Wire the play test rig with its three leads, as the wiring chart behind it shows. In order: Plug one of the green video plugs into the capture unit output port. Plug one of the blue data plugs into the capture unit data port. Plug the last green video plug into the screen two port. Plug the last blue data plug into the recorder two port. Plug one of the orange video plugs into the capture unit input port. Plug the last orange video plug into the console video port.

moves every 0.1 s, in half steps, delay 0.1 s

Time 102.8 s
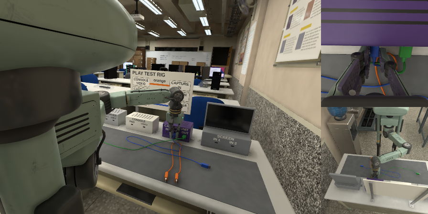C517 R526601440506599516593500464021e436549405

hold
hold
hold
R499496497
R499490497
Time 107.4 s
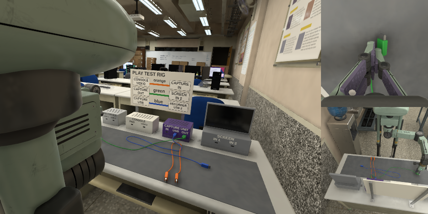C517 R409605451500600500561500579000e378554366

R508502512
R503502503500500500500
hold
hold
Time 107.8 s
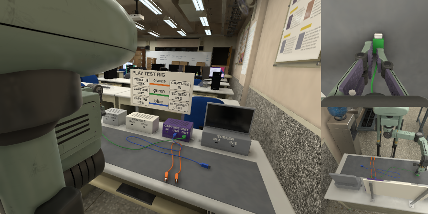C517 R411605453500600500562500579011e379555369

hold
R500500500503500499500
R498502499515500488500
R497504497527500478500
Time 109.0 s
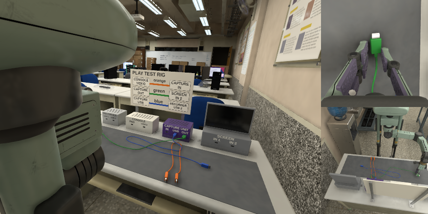C517 R412606453519596523562470572024e372566355

R508504507
R503508503
hold
R499504502500500500496
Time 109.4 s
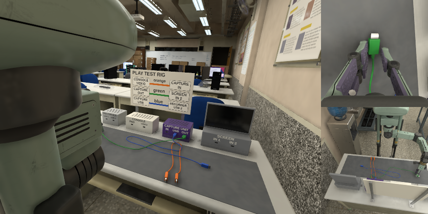C517 R413607455520595524564469570024e372566356

R499506502497500503500
R499506502491500507500
R501508503484498513500e514468531
R501510503479498518500
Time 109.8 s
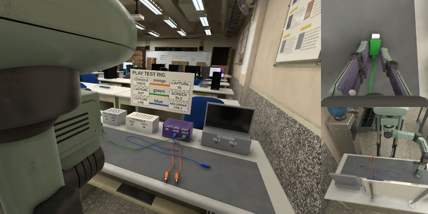C517 R413607455518596521565473571021e373565358

R500514500473498522500
R500516500471498521500
R498520499479498516500
R497522497491498507490
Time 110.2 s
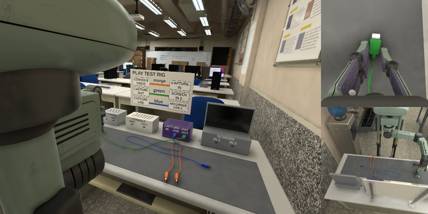C517 R413606455503600504567494574020e379557369

R495520496495498502500
R497518497
R497512497
R497500497
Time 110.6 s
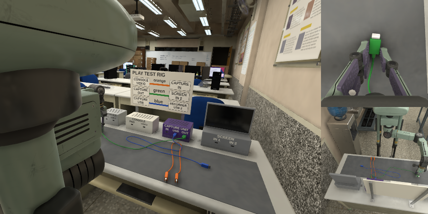C517 R414606456501600502566498575020e381556371

R495476496
R497450497e505470504
R500434500e508456503
R502434501e509462505
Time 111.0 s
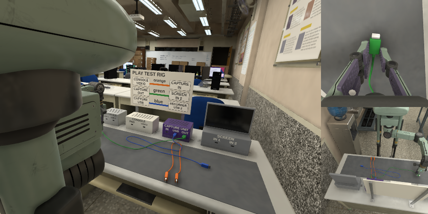C517 R413601455500600500566500575019e381553371

R500450500
R500470500
R500486500
hold
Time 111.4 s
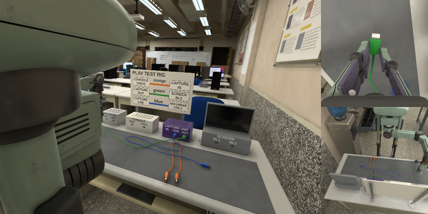C517 R413590455500600500566500575019e382547372

hold
R500530500
R500560500
R500574500e492532497
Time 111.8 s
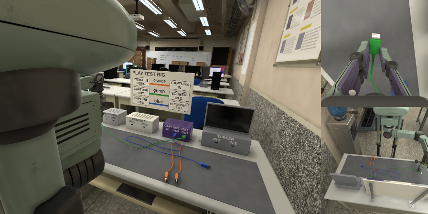C517 R413591455500600500566500575019e382548372

R500566500
R500546500
R500526500
R500510500
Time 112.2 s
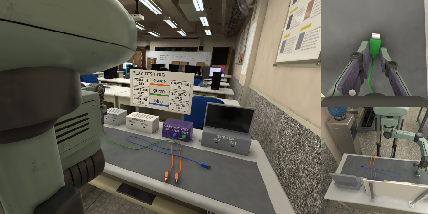C517 R413605455500600500566500575019e381554371

R498508499500500500510
R498514499
R500522500
R500524500
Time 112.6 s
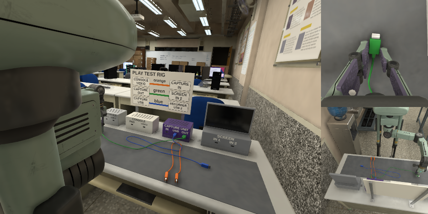C517 R413606455500600501566499575024e381555371

R499520497497500501479
R498508499
R498504499
R499496502
